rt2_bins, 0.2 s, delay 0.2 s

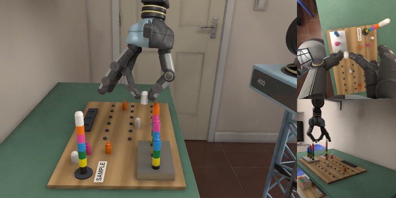R 558 15 195, 14 25 -96, 93 -36 4, 13, tips 0 -20 175, 30 100 175, 0 16 178, -30 100 175. Camera 679 599 425, -20 -90 -39, -98 21 3

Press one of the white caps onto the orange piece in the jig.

0 123 128 125 128 128 126 255 128 128 128 128 128 128 128 128 128 128 129 127
